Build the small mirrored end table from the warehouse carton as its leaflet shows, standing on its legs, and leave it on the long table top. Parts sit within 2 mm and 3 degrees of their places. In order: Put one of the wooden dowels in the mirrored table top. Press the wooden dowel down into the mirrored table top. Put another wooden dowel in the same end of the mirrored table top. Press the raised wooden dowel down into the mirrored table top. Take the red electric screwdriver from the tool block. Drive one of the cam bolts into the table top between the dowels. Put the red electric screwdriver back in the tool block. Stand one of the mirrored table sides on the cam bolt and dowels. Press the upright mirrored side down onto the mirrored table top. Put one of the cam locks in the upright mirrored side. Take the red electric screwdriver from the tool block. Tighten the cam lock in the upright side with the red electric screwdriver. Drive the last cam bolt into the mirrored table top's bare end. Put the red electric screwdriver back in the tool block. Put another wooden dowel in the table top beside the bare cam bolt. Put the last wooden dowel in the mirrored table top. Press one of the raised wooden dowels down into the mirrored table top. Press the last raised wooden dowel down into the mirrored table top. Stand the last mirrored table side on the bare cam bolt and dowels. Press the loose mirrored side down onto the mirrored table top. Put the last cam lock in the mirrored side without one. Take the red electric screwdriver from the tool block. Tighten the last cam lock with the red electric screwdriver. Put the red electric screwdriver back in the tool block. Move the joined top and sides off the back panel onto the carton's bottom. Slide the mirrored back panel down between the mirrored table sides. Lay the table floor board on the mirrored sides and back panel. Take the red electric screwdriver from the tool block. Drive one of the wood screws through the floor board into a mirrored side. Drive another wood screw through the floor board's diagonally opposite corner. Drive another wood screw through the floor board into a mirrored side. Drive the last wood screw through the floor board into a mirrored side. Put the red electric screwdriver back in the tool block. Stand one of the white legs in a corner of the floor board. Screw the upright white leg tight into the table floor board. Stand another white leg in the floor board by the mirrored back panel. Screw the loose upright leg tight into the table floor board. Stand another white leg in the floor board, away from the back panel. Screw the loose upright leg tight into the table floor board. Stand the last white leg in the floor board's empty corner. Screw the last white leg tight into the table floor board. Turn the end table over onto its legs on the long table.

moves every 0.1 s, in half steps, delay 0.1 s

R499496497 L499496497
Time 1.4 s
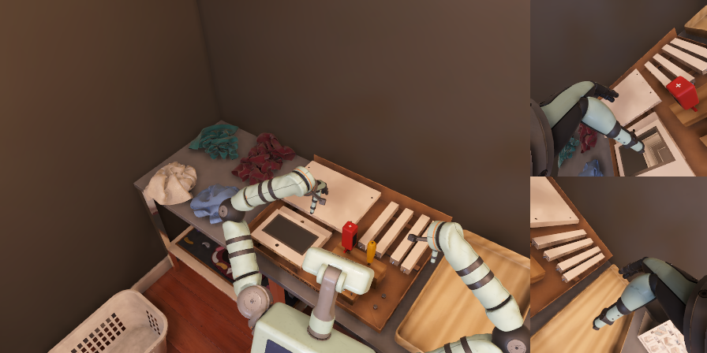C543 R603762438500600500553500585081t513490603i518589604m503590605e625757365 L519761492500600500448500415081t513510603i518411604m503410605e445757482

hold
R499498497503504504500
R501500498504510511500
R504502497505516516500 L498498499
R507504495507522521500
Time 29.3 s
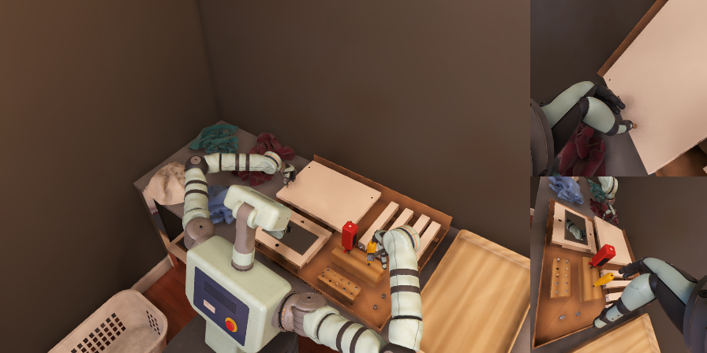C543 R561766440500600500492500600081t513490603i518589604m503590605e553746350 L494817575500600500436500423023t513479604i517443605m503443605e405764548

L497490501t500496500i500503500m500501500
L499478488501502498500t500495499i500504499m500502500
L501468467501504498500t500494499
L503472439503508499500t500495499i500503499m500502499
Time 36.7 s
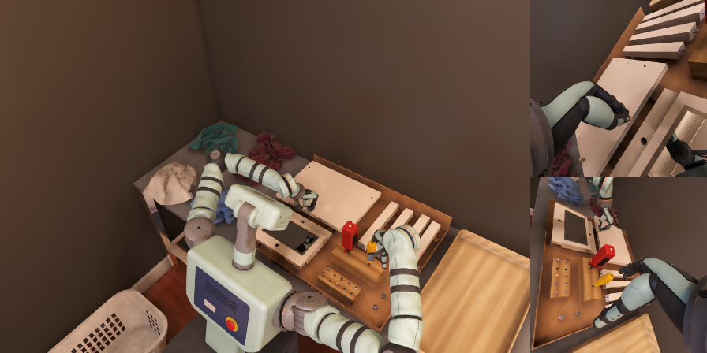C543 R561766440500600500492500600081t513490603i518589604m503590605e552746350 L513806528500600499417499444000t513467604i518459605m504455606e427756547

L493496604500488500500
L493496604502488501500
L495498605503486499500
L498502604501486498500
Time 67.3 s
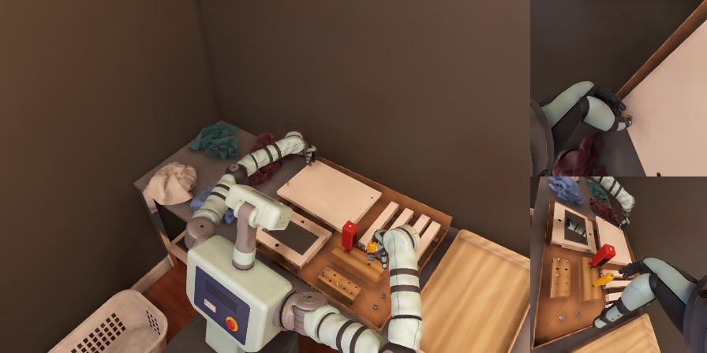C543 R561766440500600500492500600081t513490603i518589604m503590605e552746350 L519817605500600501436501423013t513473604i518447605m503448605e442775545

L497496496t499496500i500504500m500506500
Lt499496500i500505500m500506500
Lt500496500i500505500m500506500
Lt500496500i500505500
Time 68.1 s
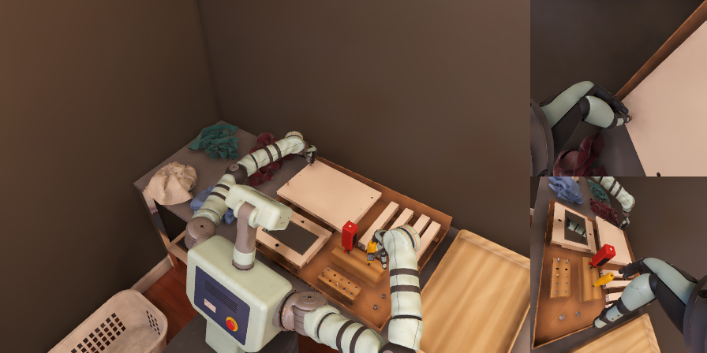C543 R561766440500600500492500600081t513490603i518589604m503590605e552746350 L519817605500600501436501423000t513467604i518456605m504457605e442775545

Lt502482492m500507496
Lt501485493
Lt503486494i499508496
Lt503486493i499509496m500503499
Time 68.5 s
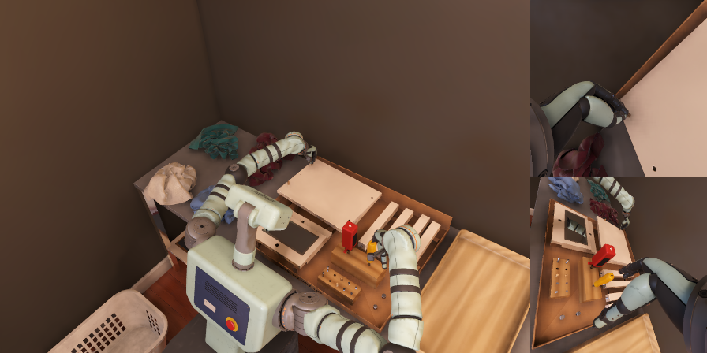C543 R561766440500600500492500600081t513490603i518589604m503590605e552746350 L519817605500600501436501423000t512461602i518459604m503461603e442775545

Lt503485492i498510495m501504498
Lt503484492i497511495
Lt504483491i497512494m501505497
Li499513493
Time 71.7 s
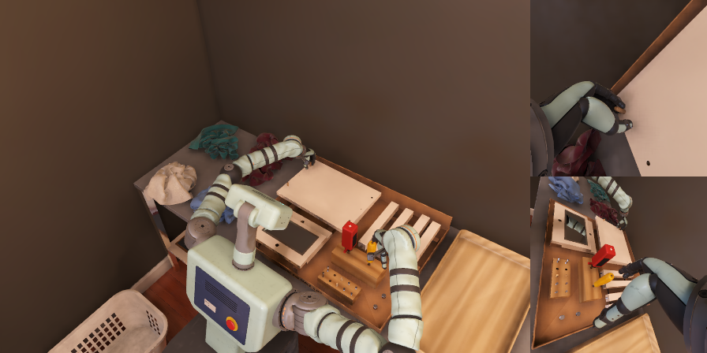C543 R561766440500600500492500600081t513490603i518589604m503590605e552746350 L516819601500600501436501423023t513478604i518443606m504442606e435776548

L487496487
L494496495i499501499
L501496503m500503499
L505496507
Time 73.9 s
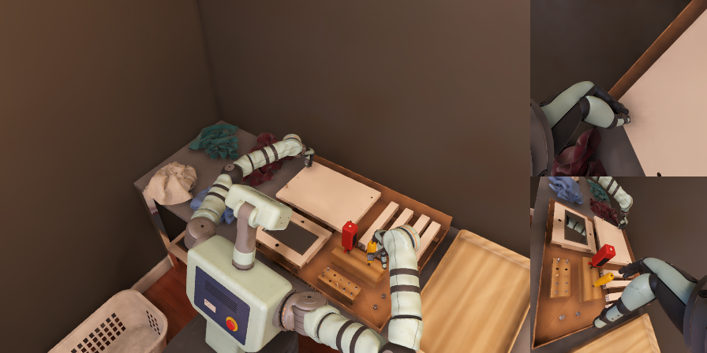C543 R561766440500600500492500600081t513490603i518589604m503590605e552746350 L517819602500600500435500424000t513469605i517457606m503455606e438776547

Lt500493499
hold
hold
hold
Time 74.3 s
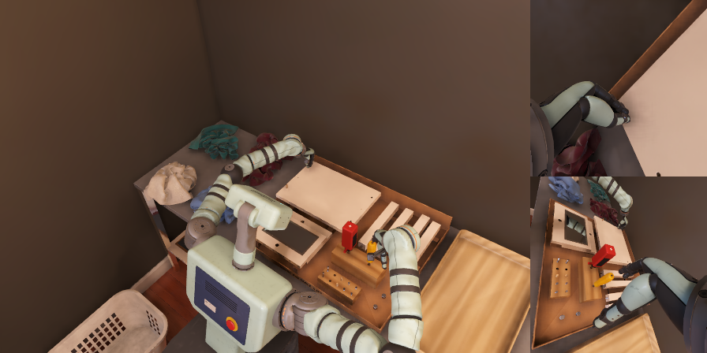C543 R561766440500600500492500600081t513490603i518589604m503590605e552746350 L517819602500600500435500424000t514467605i518457606m503457606e438776547

L496494498
L496492498
L496490498
L496488498
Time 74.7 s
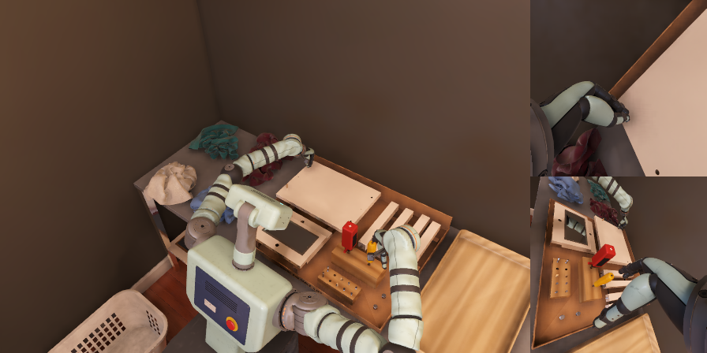C543 R561766440500600500492500600081t513490603i518589604m503590605e552746350 L517819602500600500435499424000t513466605i518458605m503458606e437776547

Lt500494498i499504498m501503498
hold
hold
hold
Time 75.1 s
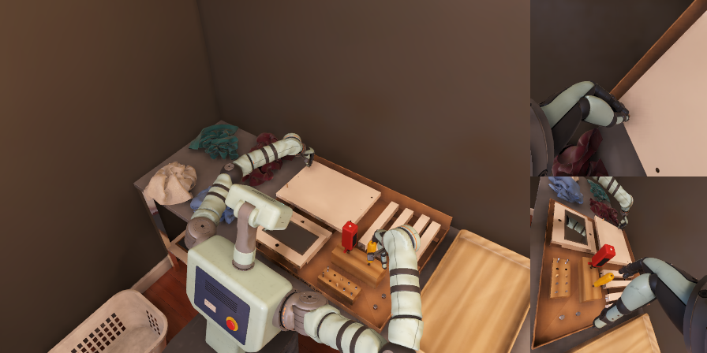C543 R561766440500600500492500600081t513490603i518589604m503590605e552746350 L517818602500600500435500424000t513464604i518459605m503459606e437776547

L498496499
Lt501496499i500502500
L498500499t501497499m500502500
L496502498m500499500
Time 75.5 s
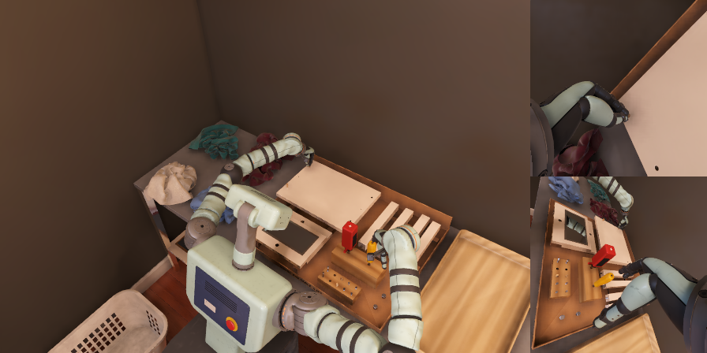C543 R561766440500600500492500600081t513490603i518589604m503590605e552746350 L517817602500600500435500424000t511464604i518459605m504460604e438776547

L496506498i500501499
L496506498
L496506498t502495498i500502499
L497504496
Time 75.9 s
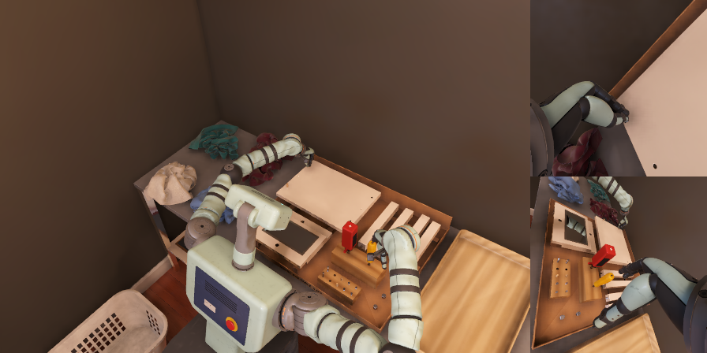C543 R561766440500600500492500600081t513490603i518589604m503590605e552746350 L516819602500600500435500424000t511466604i518460605m504459604e437776547

L497502496
L497502496t502495499i499500500
hold
Lt501495499i500499500
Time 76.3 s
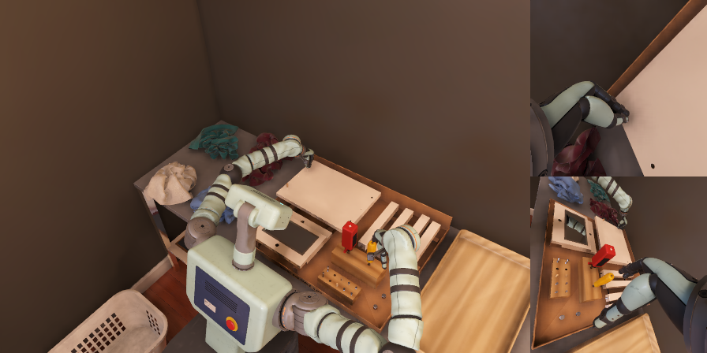C543 R561766440500600500492500600081t513490603i518589604m503590605e552746350 L516820602500600500435500424000t511466604i518461604m504459605e437777547

hold
Lt501496499
Lt501497499
Li501498500
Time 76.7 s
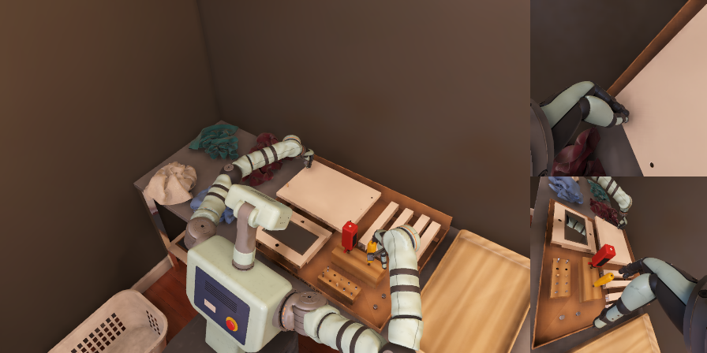C543 R561766440500600500492500600081t513490603i518589604m503590605e552746350 L516820602500600500435500424000t511466605i518461604m504459605e437777547

Lt501497499
Lt501497499
hold
hold
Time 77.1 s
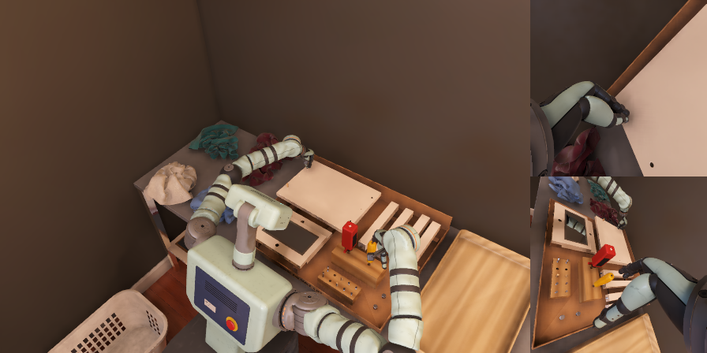C543 R561766440500600500492500600081t513490603i518589604m503590605e552746350 L516820602500600500435500424000t511466604i518460605m504459605e437777547

hold
hold
hold
hold
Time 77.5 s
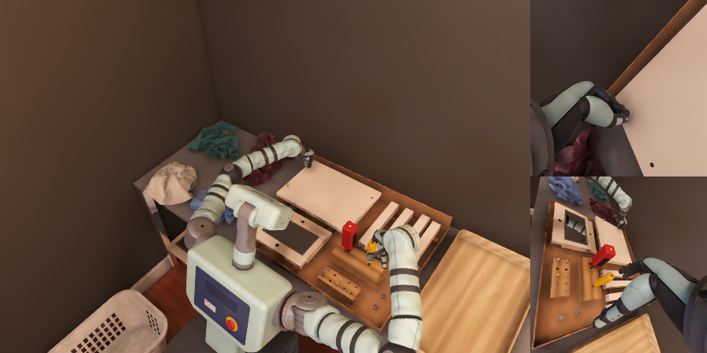C543 R561766440500600500492500600081t513490603i518589604m503590605e552746350 L516820602500600500435500424000t511466604i518460605m504459605e437777547

hold
hold
hold
hold
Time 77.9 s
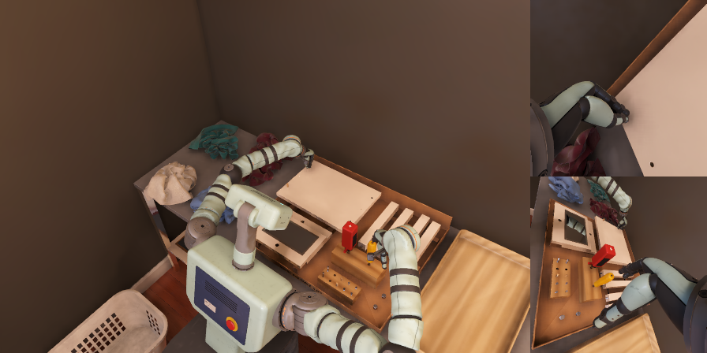C543 R561766440500600500492500600081t513490603i518589604m503590605e552746350 L516820602500600500435500424000t511466604i518460605m504459605e437777547

hold
Lt500498498i501498500
L496494498
L496490496t500497499
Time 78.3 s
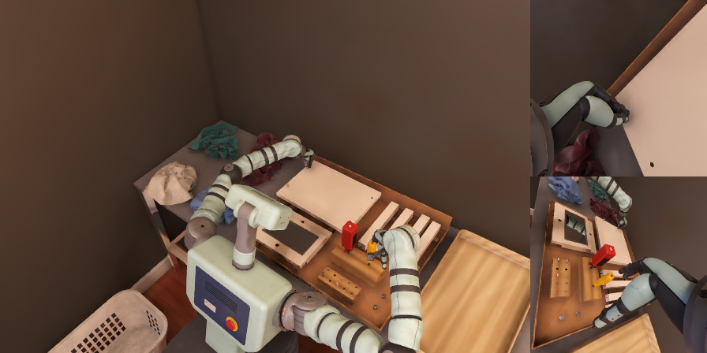C543 R561766440500600500492500600081t513490603i518589604m503590605e552746350 L516820602500600500435500424000t511466604i519460605m504459605e437777547

L496484496i500498500m500501500
L496476496
L496470496
L496470498t501497499
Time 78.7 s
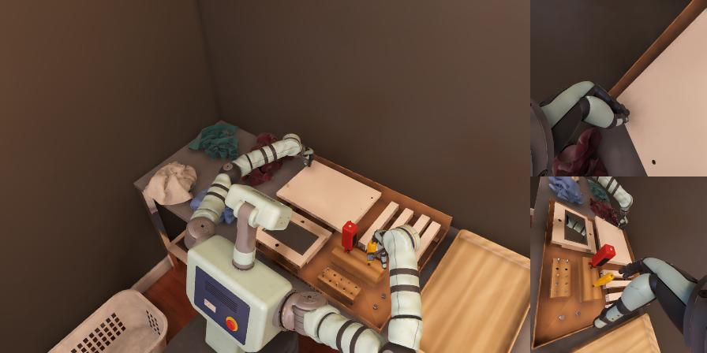C543 R561766440500600500492500600081t513490603i518589604m503590605e552746350 L516817602500600500435500424000t511466604i519460605m504459605e436776547

L496478498
hold
hold
hold
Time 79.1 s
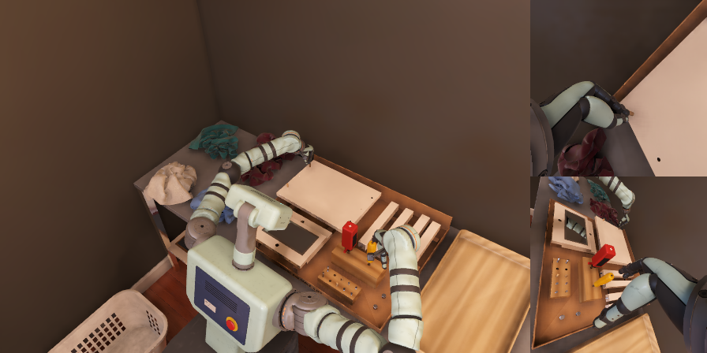C543 R561766440500600500492500600081t513490603i518589604m503590605e552746350 L516813601500600500435500424000t511466604i519460605m504459605e436774547

Lt500498499i501496501m500501499
Lt500509502i502486504m500505494
Lt499524503i500467504m501510479
Lt500540500i497458500m502507466
Lt501534498i495463496m501500468
Lt501525495
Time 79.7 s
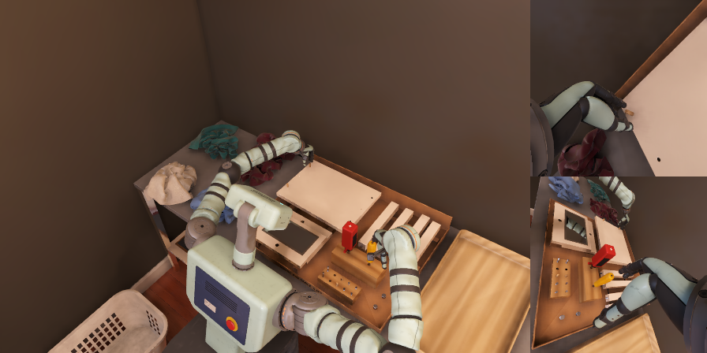C543 R561766440500600500492500600081t513490603i518589604m503590605e552746350 L516813601500600500435500424033t511494607i518428608m505469577e436774547

Lt501512497i497487496
Lm500498497
Lm500498497
Li499497499
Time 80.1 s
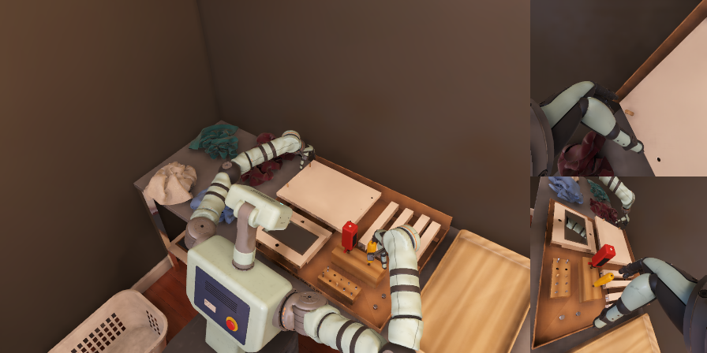C543 R561766440500600500492500600081t513490603i518589604m503590605e552746350 L516813601500600500435500424059t512511603i514414605m505465565e436774547

Lt500499500i499500500
L500496500t501493502i499507501
L502496501t501488501i499512501
L504496504t501484501i500511500
L505498507501500498500i500511500
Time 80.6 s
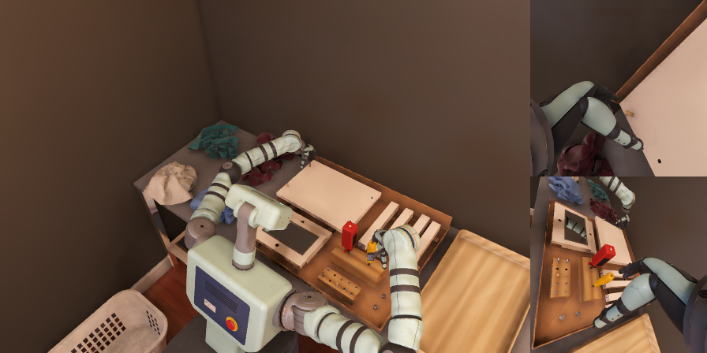C543 R561766440500600500492500600081t513490603i518589604m503590605e552746350 L516813602500600500435499424052t513505604i513419606m505463562e437774547

L506498505t500488500i500512500
L504498504t500488500i500513500
L501496503t500488500i500512500
Lt500490500i500505500
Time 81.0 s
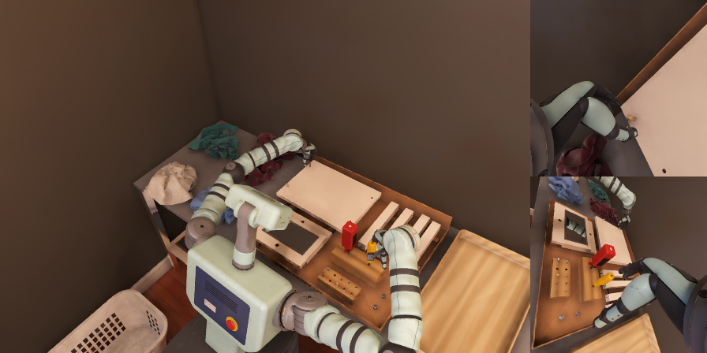C543 R561766440500600500492500600081t513490603i518589604m503590605e552746350 L518813603500600500435500424028t513490605i513434605m505463562e440774546

Lt500492500i500505500
Lt500501500i500504500
Lt500498499i500508499m500500498
Lt499500500i500501500m500501500
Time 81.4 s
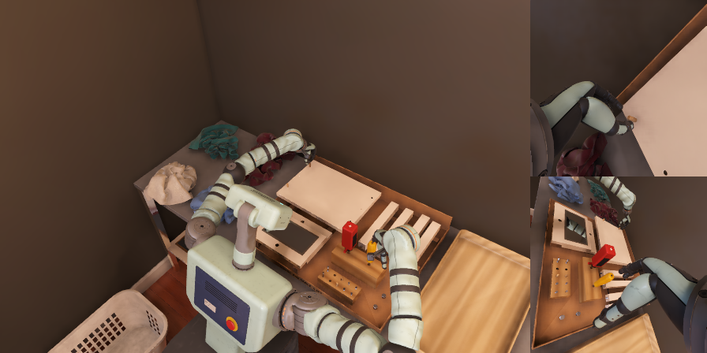C543 R561766440500600500492500600081t513490603i518589604m503590605e552746350 L518813604500600500435500424016t513481605i513442605m505463562e440774546

Lt500495499i500503499m500500499
Lt500499500i500498500m500500501
Lt500498500i500502500
Lt500497499i500504499m500500499
Lm500500497
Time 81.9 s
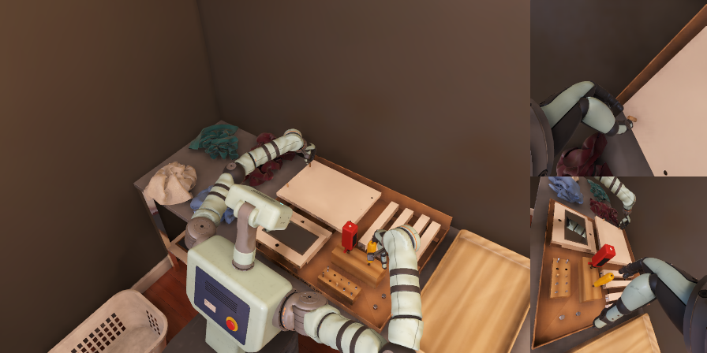C543 R561766440500600500492500600081t513490603i518589604m503590605e552746350 L518813604500600500435500424011t513478604i513445605m505464562e440774546

Lt500500501i500497500m500500501
L498502499t500502501m500500502
L498508499m500500502
L496512498
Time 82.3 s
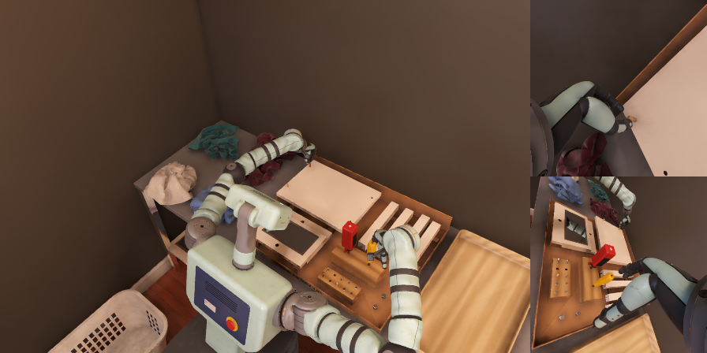C543 R561766440500600500492500600081t513490603i518589604m503590605e552746350 L518814604500600500435500424010t513477604i513445605m505464562e441774546

L497512496
L497512496
L496510498
L496506498
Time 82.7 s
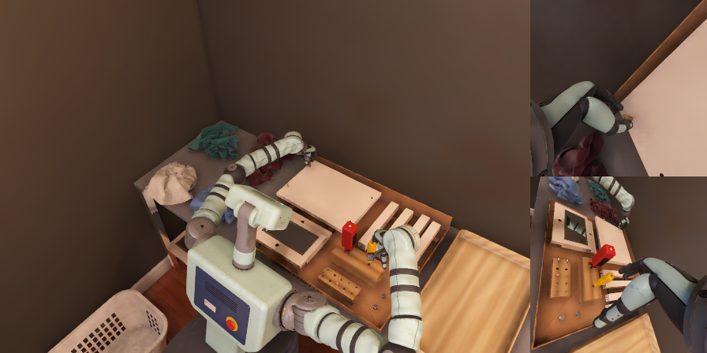C543 R561766440500600500492500600081t513490603i518589604m503590605e552746350 L518817604500600500435500424012t513478604i513443605m505464562e440776546

hold
hold
Lt500499500i500498500
L496496498502498501500t500495500i500503500
L495496497
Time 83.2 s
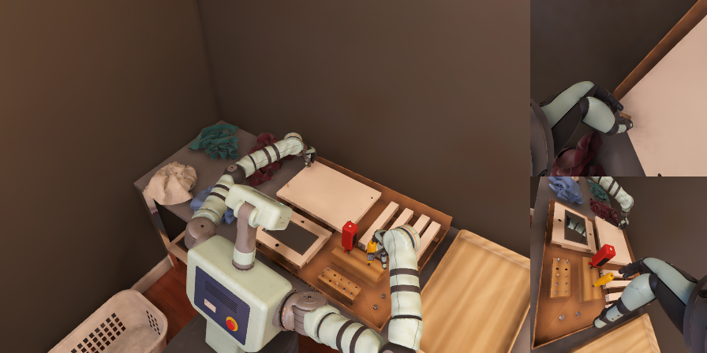C543 R561766440500600500492500600081t513490603i518589604m503590605e552746350 L518818604500600500436500424012t513478604i513442605m505464562e440777546

Lt500495500
Lt500496500i500503500
Lt500496500i500503500
Lt500496500i500503500
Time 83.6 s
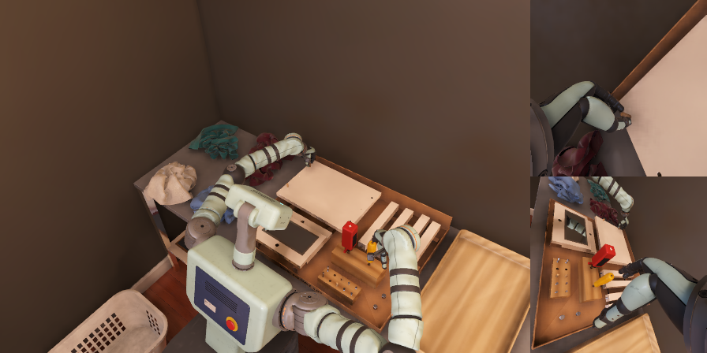C543 R561766440500600500492500600081t513490603i518589604m503590605e552746350 L518818604500600501436500423005t513472604i513446605m505464562e440777546

Lt500496500i500503500
Lt500496500i500503500
Lt500501500i500503501
Li500504501
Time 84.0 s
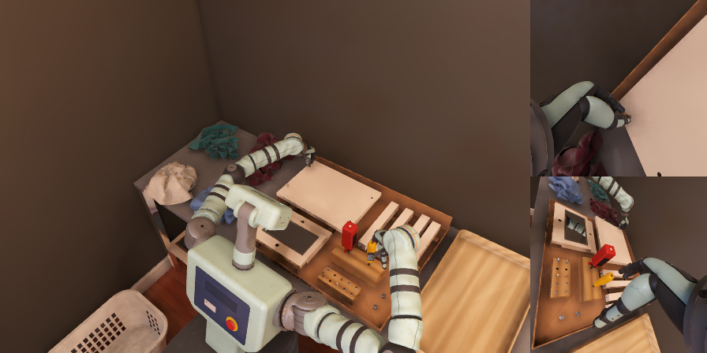C543 R561766440500600500492500600081t513490603i518589604m503590605e552746350 L518818604500600501436500423000t513469605i513450605m505464562e440777546

Li501505500
Lt500493498i501507497
L496498498t502480492i504519491m500500498
L496500498t504470485i506528483m500500497
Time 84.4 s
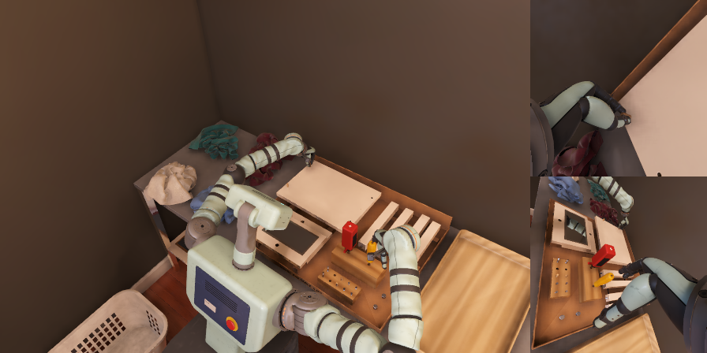C543 R561766440500600500492500600081t513490603i518589604m503590605e552746350 L518818604500600501436500423000t513470605i514452606m505464562e440777546

L496500498t504467482i507531481
L496502498m500500497e506498496
L496504498
L495506502i505524484m500500497
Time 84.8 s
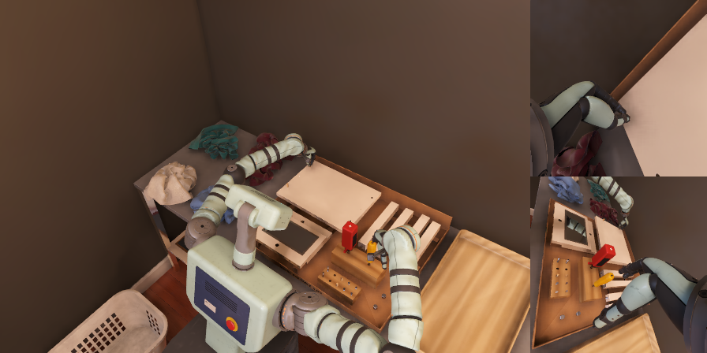C543 R561766440500600500492500600081t513490603i518589604m503590605e552746350 L519819603500600501436501423000t513463603i515460603m505463559e440776546

L496506500t509477486
L496502498t507483490i502510493m500500498
Lt504515507i496481509m500501500
Lt504512507i497485509m500501506
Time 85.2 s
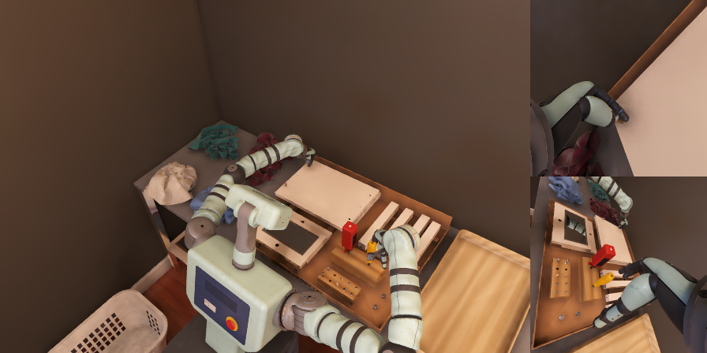C543 R561766440500600500492500600081t513490603i518589604m503590605e552746350 L518821604500600501436500423000t509452597i517472596m505462557e440777546

Li498488507
Lt504507504m500500504
Lt504507502i499493503m500500501
L496496498t504506502i500495502m500500498
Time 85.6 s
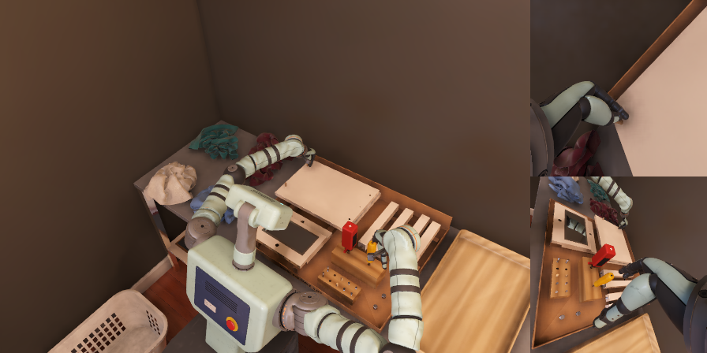C543 R561766440500600500492500600081t513490603i518589604m503590605e552746350 L518821604500600501436500423000t508456601i516466602m505463562e440777546

Lm500500497
Lt504505502
Lt503505502i500495503m500500498
Li501495503m500500498
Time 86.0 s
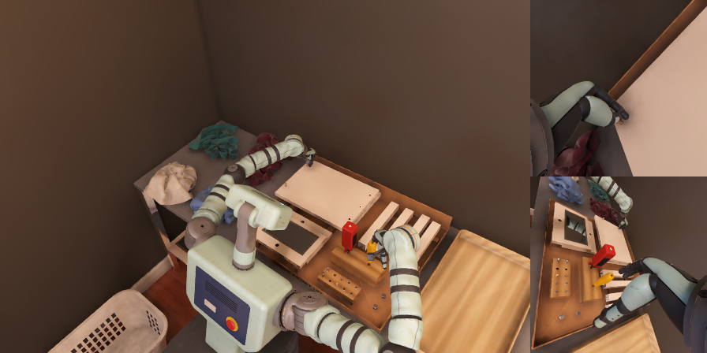C543 R561766440500600500492500600081t513490603i518589604m503590605e552746350 L518821604500600501436500423000t508457601i516466602m505463559e440777546

hold
hold
Lt502503502m500500501
Lt502503502m500500502
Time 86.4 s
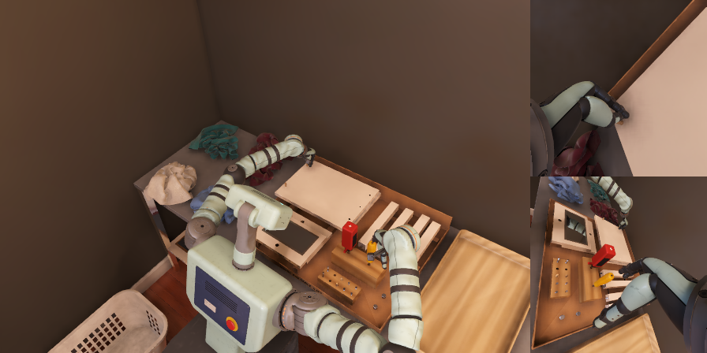C543 R561766440500600500492500600081t513490603i518589604m503590605e552746350 L518821604500600501436500423000t508458601i517464603m505463557e440777546

Li501496502
Lt502504502m500500502
Li501495502
Lt502500500i501499500
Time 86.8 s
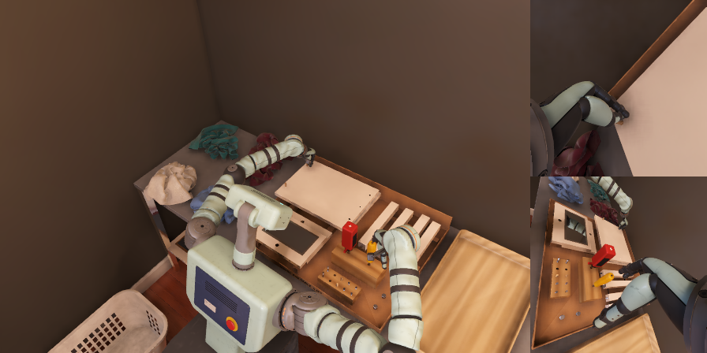C543 R561766440500600500492500600081t513490603i518589604m503590605e552746350 L518821604500600501436500423000t508459602i517463604m505463559e440777546

Lm500500499
Lm500500498
hold
Li500499501m500500498
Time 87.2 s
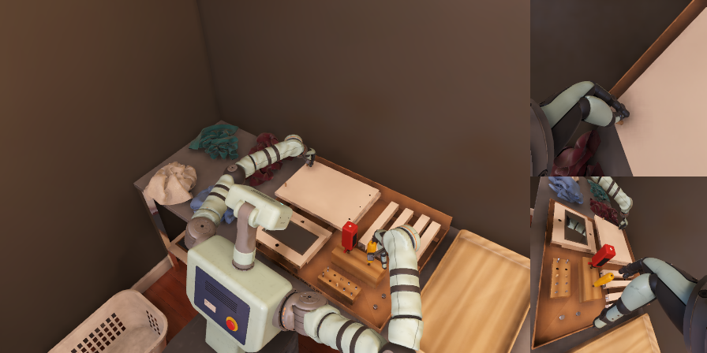C543 R561766440500600500492500600081t513490603i518589604m503590605e552746350 L518821604500600501436500423000t508458601i518463603m505463559e440777546

hold
L497490496
L500482496t502501501
L500474496t501503501i499498500m500500501
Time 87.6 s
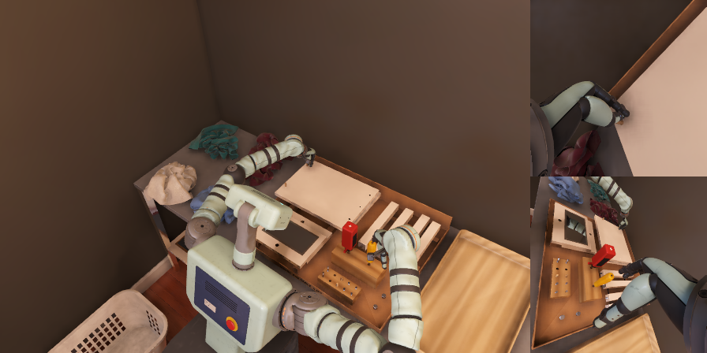C543 R561766440500600500492500600081t513490603i518589604m503590605e552746350 L518820604500600501436500423000t508458601i518462604m505463558e440776546

L497466496m500500502
L496464498i500497501m500500503
L497470496
L497482496i501497501
